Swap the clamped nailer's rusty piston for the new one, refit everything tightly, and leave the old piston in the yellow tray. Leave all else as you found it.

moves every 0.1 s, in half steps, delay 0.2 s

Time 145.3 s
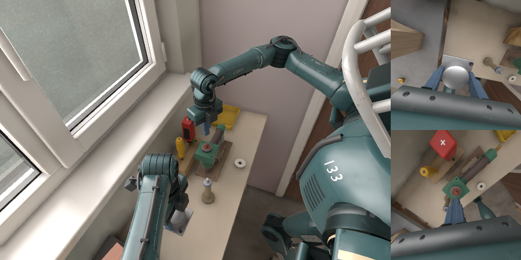C545 R501643386500600500581500559000e566589424 L476645313500600500541500591055e478586239

R500520500
R500534500
R503544501
R503550501
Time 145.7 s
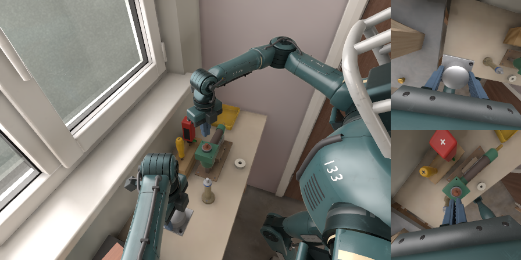C545 R501645386500600500581500559012e565590424 L476645313500600500541500591055e478586239

R501548502
R500542500
R500536500
R500528500
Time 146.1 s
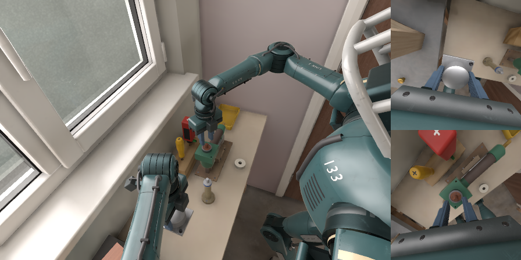C545 R501655386500600500581500559030e565595425 L476645313500600500541500591055e478586239

R500518500
R500508500
R500502500
R500500500500500500470
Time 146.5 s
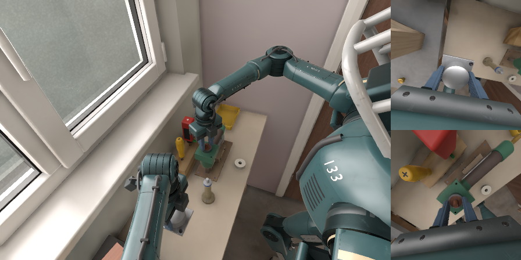C545 R501661386500600500581500559030e565597425 L476645313500600500541500591055e478586239

hold
hold
hold
hold
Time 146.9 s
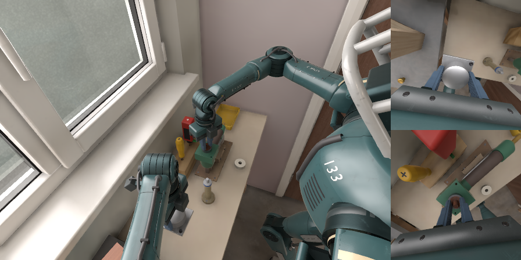C545 R501661386500600500581500559012e565597425 L476645313500600500541500591055e478586239

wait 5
R500494500
R500490500
R500484500
R500478500
R500472500
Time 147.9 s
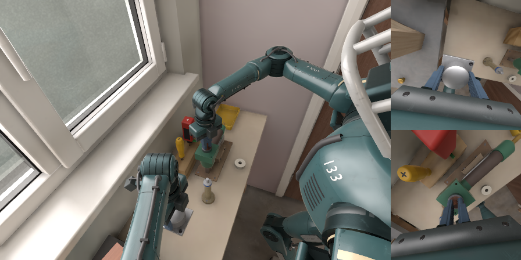C545 R501661386500600500581500559011e565597425 L476645314500600500541501591055e478586239

R500468500
hold
hold
hold
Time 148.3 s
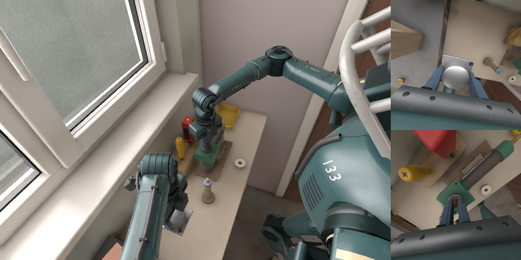C545 R501660386501600500581500559011e565597425 L476645314500600499541501591055e478586239

R500434500
R500394500
R501402497
R506466498
